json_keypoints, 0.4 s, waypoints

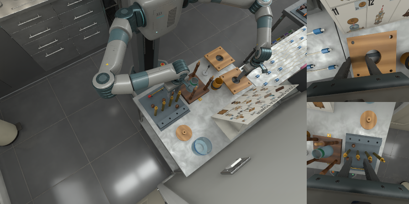R 515 -209 990, 0 0 -100, 0 -100 0, 44. L 634 362 831, 0 1 -100, -8 -100 -1, 54. Base. Camera 805 -566 1901, -31 23 -92, 56 83 2
{"right": {"points": [515.5, -209.1, 1109.6, 515.4, -177.5, 989.5, 515.5, -241.4, 989.7]}, "left": {"points": [633.9, 361.6, 950.9, 631.3, 325.5, 830.7, 637.6, 399.4, 831.2]}, "base": [0.0, 0.0, 0.000]}

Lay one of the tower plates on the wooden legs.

{"right": {"points": [515.0, -209.9, 1109.6, 515.3, -177.5, 989.7, 515.6, -241.5, 989.5]}, "left": {"points": [630.5, 353.4, 1011.1, 627.8, 321.4, 891.1, 632.7, 385.4, 891.1]}, "base": [0.5, 0.6, 0.000]}
